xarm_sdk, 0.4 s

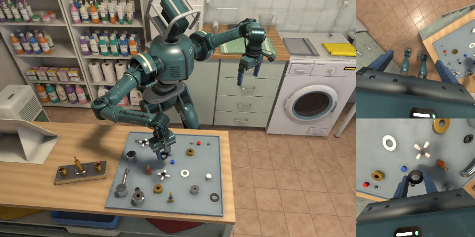R 437 -390 954, -1 0 -100, -14 -99 0, 38. L 494 86 1191, 0 0 -100, 0 -100 0, 110. Base. Camera 1041 -785 1837, -57 46 -68, 64 77 -2
right.set_servo_cartesian([436.6, -389.7, 953.7, -179.8, 0.5, -8.0])
right.set_gripper_position(292)
left.set_servo_cartesian([494.3, 86.3, 1191.4, 180.0, 0.0, 0.0])
left.set_gripper_position(850)
base.move(0.0, 0.0, 0.0)

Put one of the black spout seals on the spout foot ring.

right.set_servo_cartesian([381.6, -469.9, 976.4, -179.8, 0.8, -14.2])
right.set_gripper_position(186)
left.set_servo_cartesian([494.2, 86.3, 1191.5, 180.0, 0.0, 0.0])
base.move(-0.1, 0.1, 0.0)
